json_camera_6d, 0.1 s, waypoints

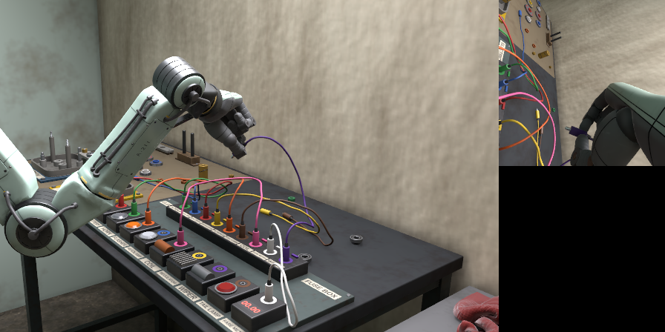R -9 -33 1100, 55 71 44, -1 -52 85, 0, tips 22 43 128, 25 67 131, 8 54 75, -13 52 67. Base. Camera 476, 2 -96 -27
{"arm": {"position": [-0.009, -0.033, 1.100], "rotation": [-0.833, 0.474, 0.285, -0.006, -0.523, 0.852], "gripper": 0.000, "thumb": [0.022, 0.043, 0.128], "index": [0.025, 0.067, 0.131], "middle": [0.008, 0.054, 0.075], "ring": [-0.013, 0.052, 0.067]}, "base": [0.000, 0.000, 0.000]}

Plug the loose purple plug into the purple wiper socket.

{"arm": {"position": [-0.019, -0.017, 1.032], "rotation": [-0.714, 0.648, 0.267, -0.153, -0.516, 0.843], "gripper": 0.000, "thumb": [0.025, 0.057, 0.121], "index": [0.028, 0.052, 0.122], "middle": [0.008, 0.053, 0.076], "ring": [-0.013, 0.052, 0.067]}, "base": [0.001, 0.000, 0.000]}
